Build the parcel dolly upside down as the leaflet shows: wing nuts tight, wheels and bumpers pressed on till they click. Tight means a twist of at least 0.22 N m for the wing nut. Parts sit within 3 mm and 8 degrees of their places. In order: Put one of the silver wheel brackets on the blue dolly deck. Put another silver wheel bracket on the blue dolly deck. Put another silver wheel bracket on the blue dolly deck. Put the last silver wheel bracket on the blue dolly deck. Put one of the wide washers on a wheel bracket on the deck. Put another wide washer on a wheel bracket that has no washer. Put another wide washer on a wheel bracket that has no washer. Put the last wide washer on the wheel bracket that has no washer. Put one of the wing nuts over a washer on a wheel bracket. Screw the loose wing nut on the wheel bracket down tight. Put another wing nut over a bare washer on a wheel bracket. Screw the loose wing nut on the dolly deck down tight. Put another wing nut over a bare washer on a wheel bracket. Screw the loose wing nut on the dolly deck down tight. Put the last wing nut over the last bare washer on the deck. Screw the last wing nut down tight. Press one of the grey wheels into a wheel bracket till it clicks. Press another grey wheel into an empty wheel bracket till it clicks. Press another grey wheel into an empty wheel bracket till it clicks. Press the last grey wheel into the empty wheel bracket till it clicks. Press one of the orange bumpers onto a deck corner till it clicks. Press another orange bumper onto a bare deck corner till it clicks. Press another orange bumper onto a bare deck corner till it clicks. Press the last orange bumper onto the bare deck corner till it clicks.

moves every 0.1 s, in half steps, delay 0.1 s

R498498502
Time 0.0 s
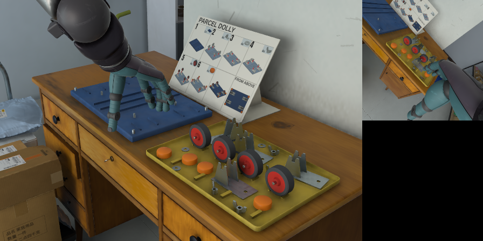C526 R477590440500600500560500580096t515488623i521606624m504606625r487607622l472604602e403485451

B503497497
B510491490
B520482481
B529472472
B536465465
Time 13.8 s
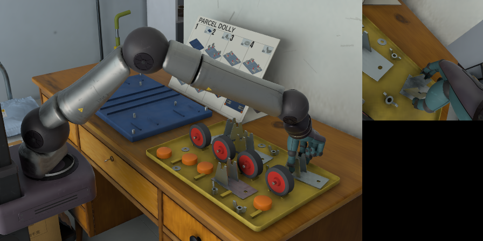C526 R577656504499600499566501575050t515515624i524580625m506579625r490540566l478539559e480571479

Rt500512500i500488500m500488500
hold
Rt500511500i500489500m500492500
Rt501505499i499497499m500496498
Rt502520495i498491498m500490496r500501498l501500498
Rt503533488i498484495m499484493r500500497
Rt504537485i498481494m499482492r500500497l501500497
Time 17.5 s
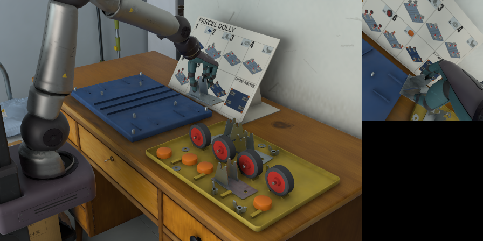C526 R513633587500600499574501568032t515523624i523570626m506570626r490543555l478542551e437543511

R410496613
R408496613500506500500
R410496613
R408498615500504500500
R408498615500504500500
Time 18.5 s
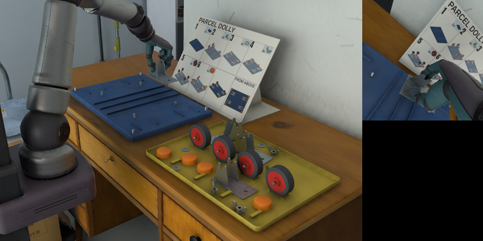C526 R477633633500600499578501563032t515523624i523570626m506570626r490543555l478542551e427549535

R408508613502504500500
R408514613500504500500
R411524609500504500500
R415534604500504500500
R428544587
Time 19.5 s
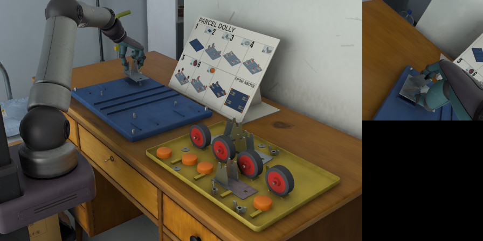C526 R451645666499600500581501559032t514523624i524570626m506570626r490543555l478542551e418570562

hold
Rt503532489i498483495
hold
hold
hold
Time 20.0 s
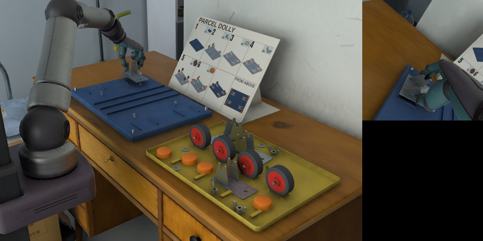C526 R451646667499600500581501559032t514523624i525570626m506570626r490543555l478542551e417571563

R501494494
hold
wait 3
R500498498498502498500t504531489i497484495m499483493
R500502498497504495500
R500506500493506493500
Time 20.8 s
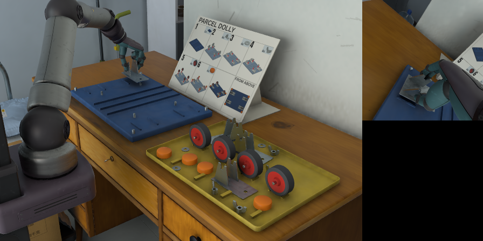C526 R451646666499600500581501559032t514523624i525570625m506570626r490543555l478542551e417570562

R500508500495506495500t504534488i498482495m499482493
R500508500t504535487m499481493
R498510498
R498510498
R499512496
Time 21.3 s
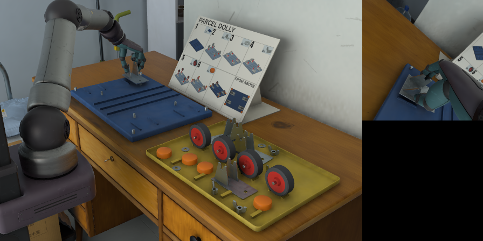C526 R451648667502600497583500556032t515523624i524570626m506570626r490543555l478542551e416573565

R501512496
R501512496t504533488m500482493
R500512498
R498512498
R498508498
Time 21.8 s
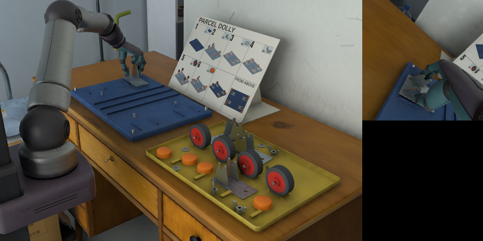C526 R451651666502600497583500556032t515523624i524570625m507570626r490543555l478542551e416574565

Rt503532489i498484495
R501502496
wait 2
R501500496t503528491i498486496m499485494
Rt501512498i499494499m499494498
Rt500499500i500501500m500501500
Rt500497500i500503500m500503500
Rt500496500i500505500m500504500
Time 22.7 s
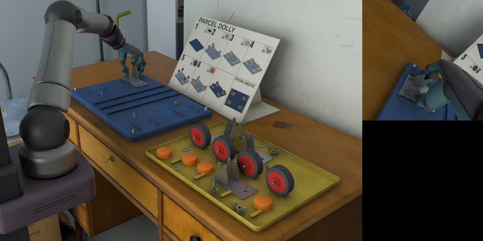C526 R451652666502600497583500556036t515521625i525571626m507571626r490543555l478542551e416574566

Rt500492500i500509500m500509500r500498504l501498502
Rt500494500i499506500m500506500l500499503
Rt500497500r500498507l501498505
R498492498t500501500i499500500m499500499r500500504l500499504
R498474498r500500504
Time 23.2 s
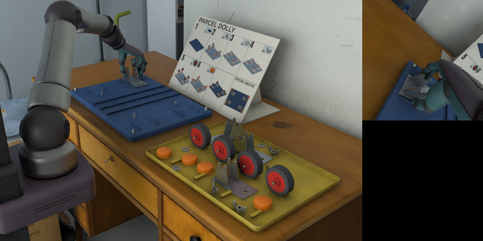C526 R451652666502600497583500556050t515514625i524579626m507579626r490541562l479540555e416574566

R500448498m500499500l500500502
R500412498r500500502
R507390493500498500500t500499500m500501500l500500502
R530392472498488498500m500501500r500499501
R562414446496476497500r500499501l501500501
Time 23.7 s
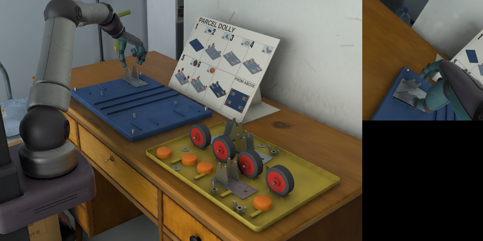C526 R452639666502600497582500557049t515515625i523579626m506579625r490541565l478540559e416571563

R587442423496466497500
R601464411495460495500l501499501
R608480406495456495500
R610488404497456495500
R610494404497456495500
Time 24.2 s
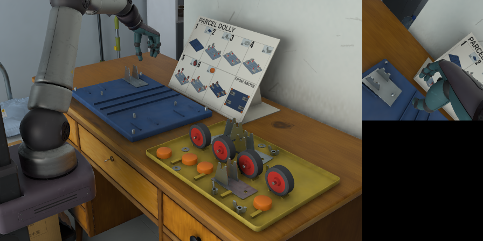C526 R470629651506600494566500575050t515514625i523579626m506579625r490540566l479539560e426559550

R608496402497456494500
R605496397497456494500
R601496393497456494500
R598496390499456494500
R596498386499456494500e569492406
